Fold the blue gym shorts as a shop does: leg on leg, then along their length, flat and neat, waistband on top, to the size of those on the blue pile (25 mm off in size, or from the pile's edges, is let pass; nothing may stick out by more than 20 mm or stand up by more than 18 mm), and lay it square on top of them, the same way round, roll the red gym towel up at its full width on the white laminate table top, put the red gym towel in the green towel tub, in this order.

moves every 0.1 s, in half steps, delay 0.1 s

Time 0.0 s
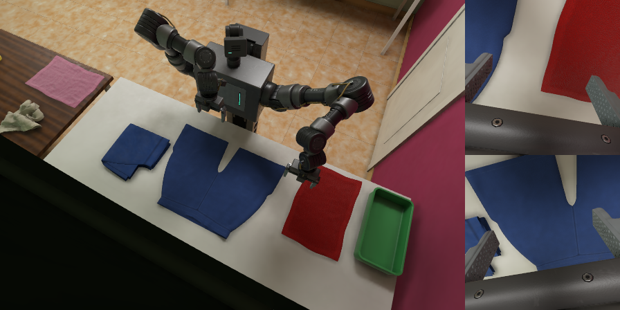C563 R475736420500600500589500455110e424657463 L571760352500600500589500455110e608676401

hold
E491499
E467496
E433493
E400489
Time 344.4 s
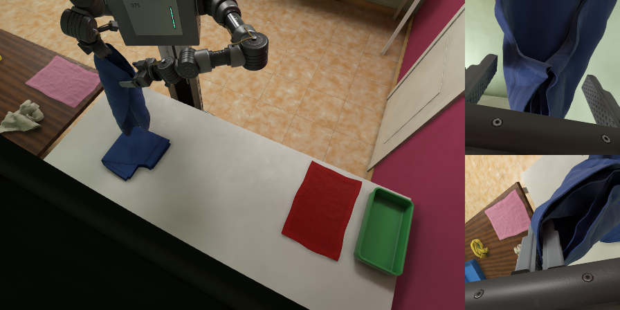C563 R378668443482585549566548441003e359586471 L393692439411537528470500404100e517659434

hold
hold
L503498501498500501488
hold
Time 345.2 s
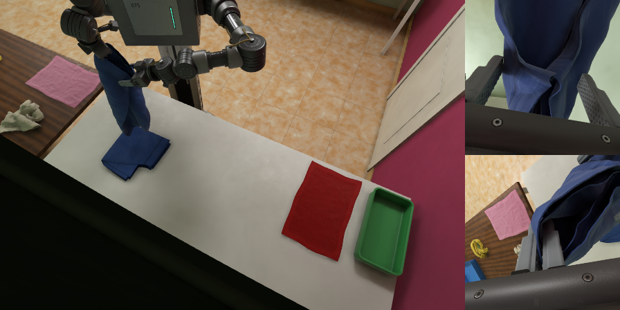C563 R378668443482585549566548441003e359586471 L391692439411537527470499404076e515660434

L500500500500500500488
hold
L501500502500500500490
hold
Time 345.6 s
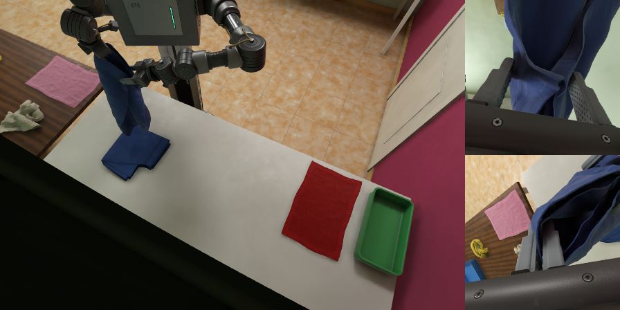C563 R378668443482585549566548441003e359586471 L391693439411537527470499404054e515660434

L500500500500500500490
hold
hold
hold
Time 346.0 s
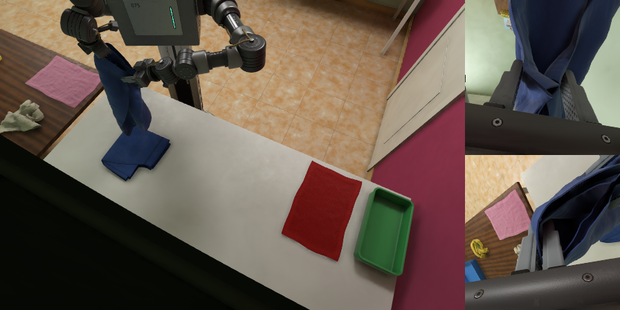C563 R378668443482585549566548441003e359586471 L391693439411537527470499404044e515660434

L501498502500500500490
L501498502500500500490
hold
hold
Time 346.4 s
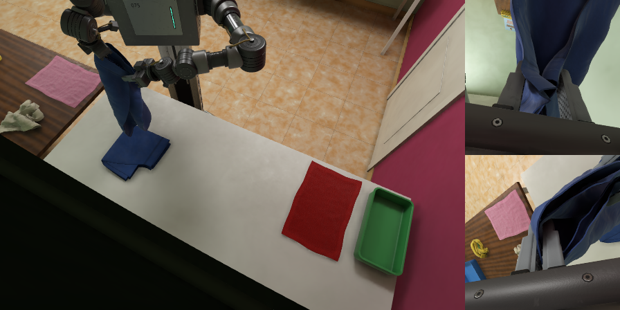C563 R378668443482585549566548441003e359586471 L391692439411537527470499404034e516660434

L500500500500500500491
hold
hold
hold
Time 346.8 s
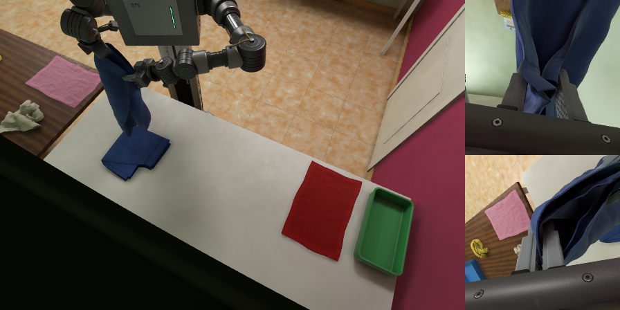C563 R378668443482585549566548441003e359586471 L391692439411537527470499404025e516660434

L501500502500500500497
hold
hold
hold
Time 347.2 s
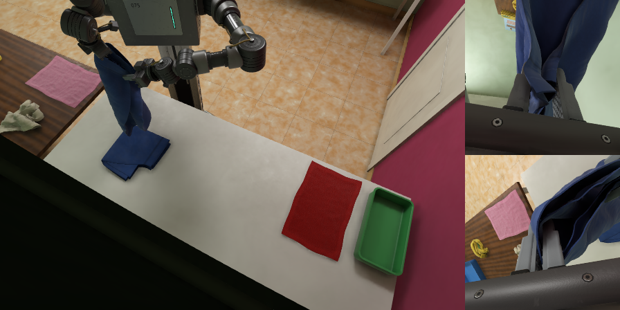C563 R378668443482585549566548441003e359586471 L391693439411537527470500404022e516660434

hold
hold
L498500501499500498503
hold
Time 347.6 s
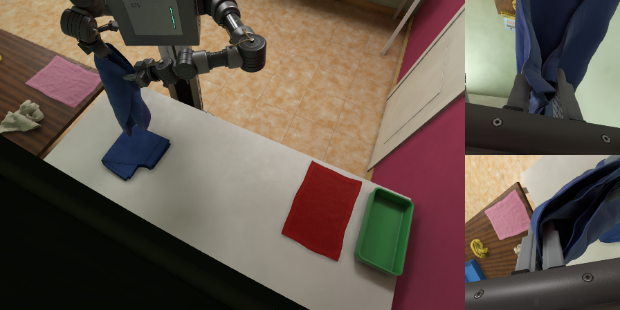C563 R378668443482585549566548441003e359586471 L391693439411538527470500404022e515660434

L500498500500500500500
L500500500500500500497
hold
L501500502
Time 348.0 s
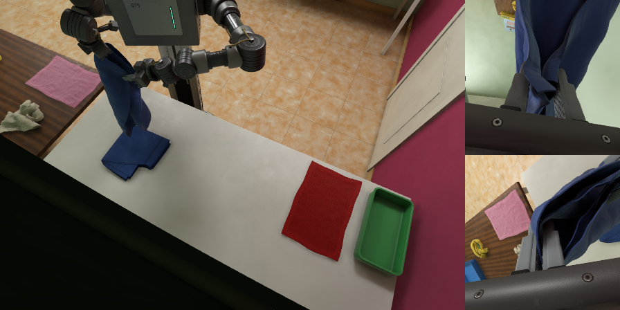C563 R378668443482585549566548441003e359586471 L391693439412538527470500404022e515660433

hold
hold
hold
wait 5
L498498501500500500533
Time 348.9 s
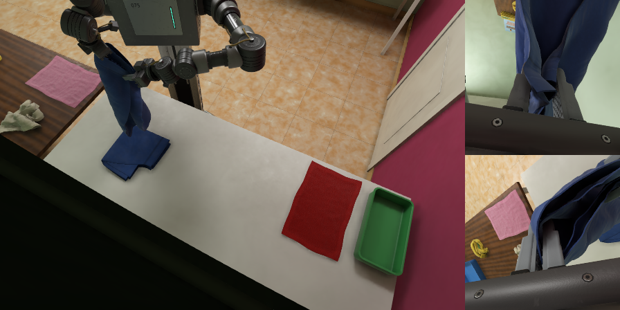C563 R378668443482585549566548441003e359586471 L391693439412538527470499404022e515660434

L498498501502498499540
L500500500502498499540
L500500500500500500540
L500500500500500500530
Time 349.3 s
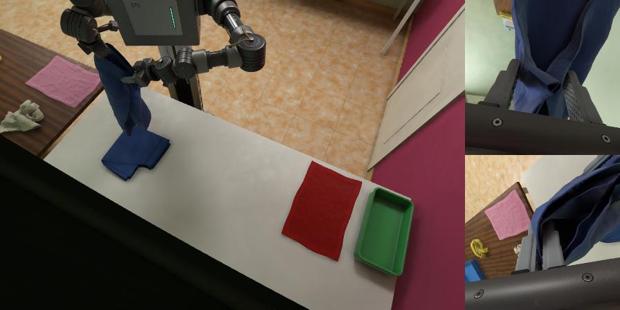C563 R378668443482585549566548441003e359586471 L391693439411538527471500404058e515660433

hold
hold
L500500500500502500511
L501498502502506499500
